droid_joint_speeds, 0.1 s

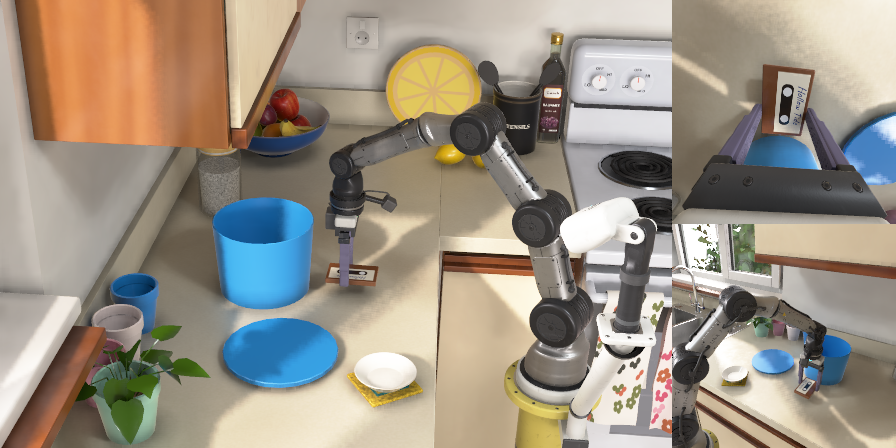R joints 28 18 18 86 0 58 -27, 399 -210 48, 1 0 -100, 2 100 0, 63. Camera 244 1577 1101, 9 -88 -47, -99 -10 1

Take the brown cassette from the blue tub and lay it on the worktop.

[0.00, 0.07, 0.16, 0.10, 0.00, -0.32, 0.00, 0.37]
